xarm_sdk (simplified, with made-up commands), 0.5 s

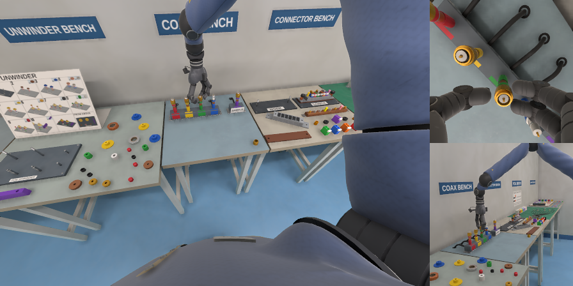R 834 -62 107, -1 0 -100, 70 -71 0, 27, tips 0 -26 158, 15 24 160, -15 24 160. Base. Camera 133 -17 563, 63 -12 -77, -18 -98 0
arm.set_servo_cartesian([834.2, -61.7, 106.5, -180.0, 0.4, 44.6])
arm.set_gripper_position(152)
arm.move_thumb(0.0, -25.6, 158.4)
arm.move_index(15.2, 23.7, 159.9)
arm.move_middle(-15.2, 24.4, 160.0)
base.move(0.0, 0.0, 0.0)

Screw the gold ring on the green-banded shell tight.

arm.set_servo_cartesian([834.3, -61.6, 106.5, -179.9, 0.3, 43.9])
arm.set_gripper_position(73)
arm.move_thumb(0.0, -19.0, 158.3)
arm.move_index(15.2, 15.3, 160.0)
arm.move_middle(-15.2, 15.9, 160.0)
base.move(-0.1, 0.1, 0.0)
